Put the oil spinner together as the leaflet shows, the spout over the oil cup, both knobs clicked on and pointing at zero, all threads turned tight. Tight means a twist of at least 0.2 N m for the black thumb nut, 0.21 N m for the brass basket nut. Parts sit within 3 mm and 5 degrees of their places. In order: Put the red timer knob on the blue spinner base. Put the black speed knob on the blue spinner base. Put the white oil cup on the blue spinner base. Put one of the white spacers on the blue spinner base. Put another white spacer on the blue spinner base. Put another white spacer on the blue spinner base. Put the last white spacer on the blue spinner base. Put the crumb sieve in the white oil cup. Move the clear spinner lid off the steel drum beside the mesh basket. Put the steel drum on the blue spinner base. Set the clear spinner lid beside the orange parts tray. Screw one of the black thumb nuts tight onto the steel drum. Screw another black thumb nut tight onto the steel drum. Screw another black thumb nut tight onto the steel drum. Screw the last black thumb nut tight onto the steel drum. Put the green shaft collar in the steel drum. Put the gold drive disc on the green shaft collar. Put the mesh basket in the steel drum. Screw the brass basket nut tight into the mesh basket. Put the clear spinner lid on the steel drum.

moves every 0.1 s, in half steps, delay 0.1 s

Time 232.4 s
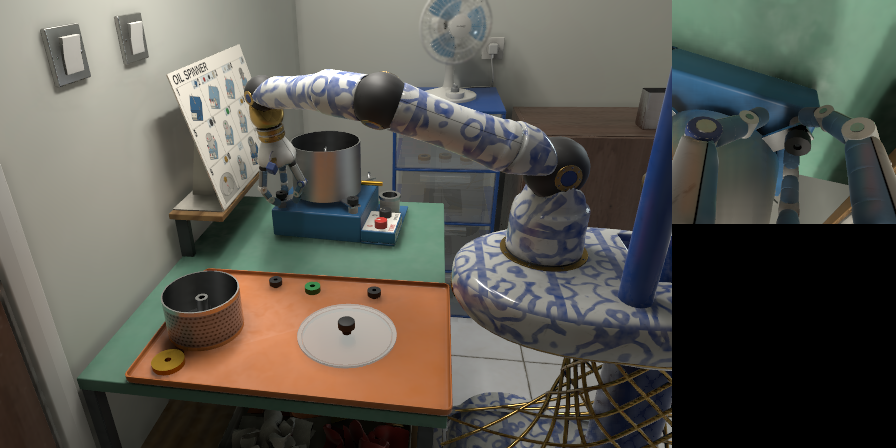C526 R464623541513599508415507552044t500475646i521512647m472529649e514554478

R498480479499500497500m512476495
R491476501498488499500m517472493
R482484526497476501500m517485493
R481496542497470501500m504499499
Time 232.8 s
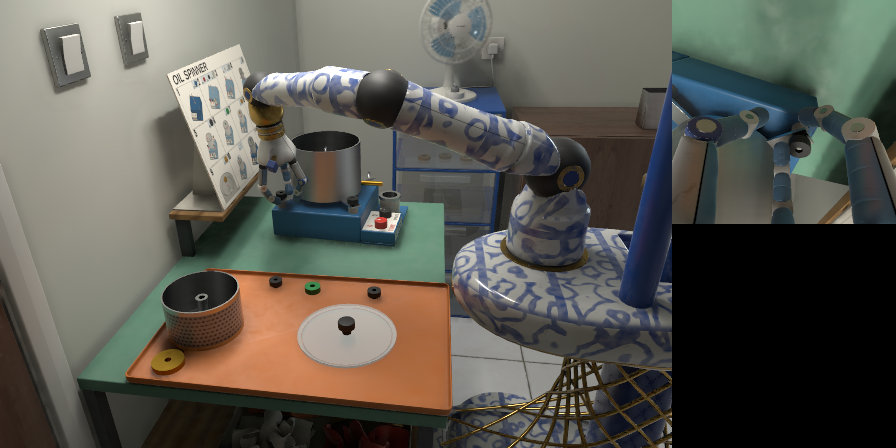C526 R463620539512599508412507546031t500475646i521512647m480507645e514554480

R482504543499468502500m498506502
R490512526499466502500m495508503
R495520509500464500500m493508503
R497520501500476500500m491510505
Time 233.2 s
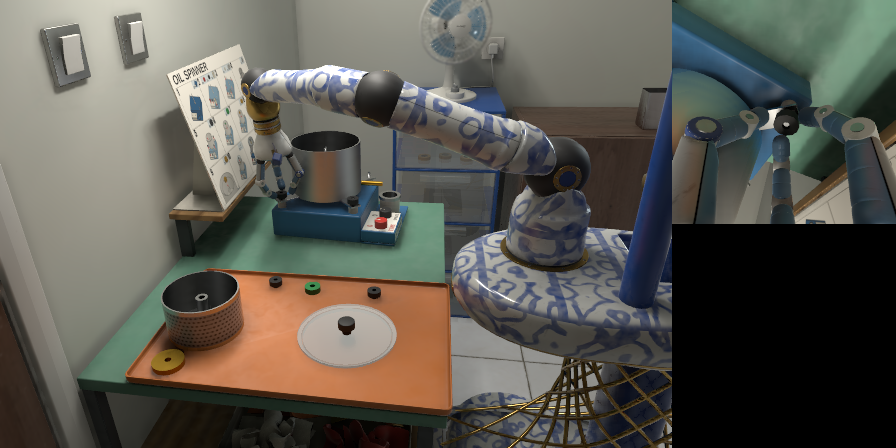C526 R460620546510599510403507524027t500475646i521512647m485504641e514555485

R498518499500490500500m488512507
Rm487514509
Rm485516510
Rm483517510
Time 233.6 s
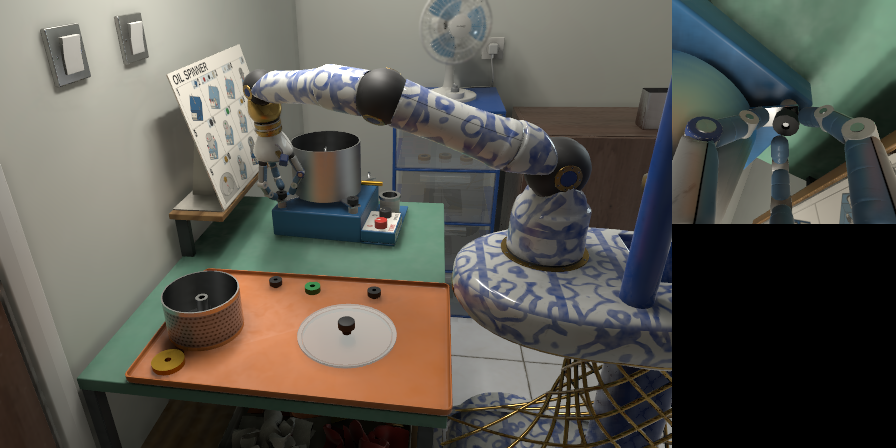C526 R460621546509599512402507516027t500475646i521512647m485504640e514554484

R498508499t500499501m482519511
R497498501m480521511
R499490504m480522509
R502476501m502498498
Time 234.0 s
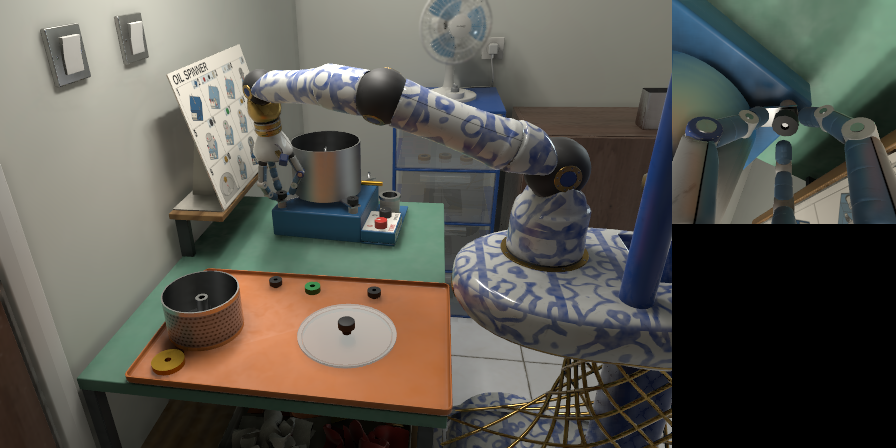C526 R460620547509599511402507516043t500474647i521512647m469521651e514554485

R501480498500526500500t500500499m510490496e495510509
R497492501501568498500m511490496
R497510501501570498500m506494498
R501522503501536498500
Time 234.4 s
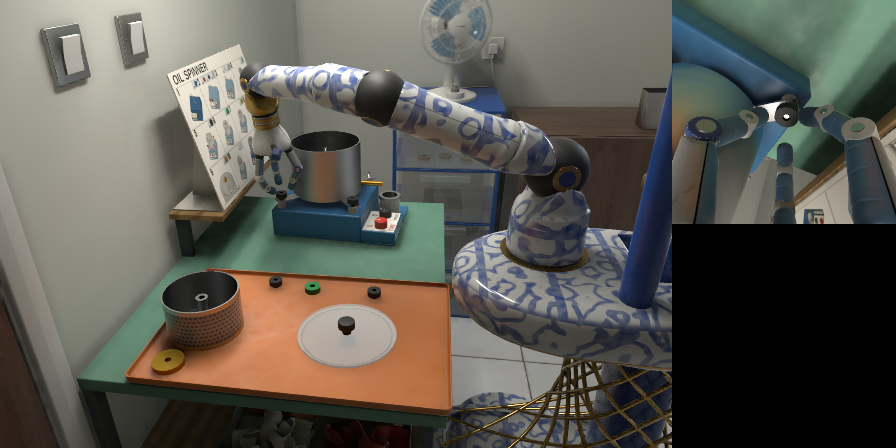C526 R460617547513599509411508545036t500474646i521512647m476514648e513558488

R501526498m501499499
R500524500
R500516500
hold
